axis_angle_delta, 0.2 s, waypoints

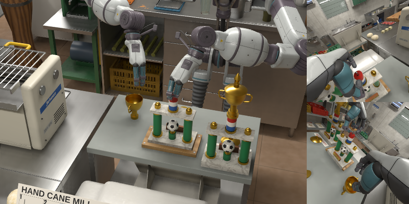R 578 -269 205, 0 -1 -100, 94 34 0, 38, tips 21 28 153, 34 87 155, 9 87 154. L 716 -80 252, -4 -21 -98, -99 14 1, 30, tips 24 -23 134, 24 -93 136, 9 -54 92. Base. Camera 2157 236 1273, -78 -22 -58, -27 96 0

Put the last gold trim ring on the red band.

right position: 0.0 0.0 0.0; rotation: -0.59 -0.65 -0.48 0.4; gripper: 3.9; thumb: 0.0 0.0 0.0; index: 0.0 -0.1 0.0; middle: 0.0 0.0 0.0
left position: -5.2 -0.2 3.3; rotation: 0.80 0.43 -0.41 0.1; gripper: 3.1; thumb: 0.0 0.0 0.1; index: 0.1 -0.1 0.0; middle: 0.0 0.0 0.0
base: 0.0 0.0 0.0
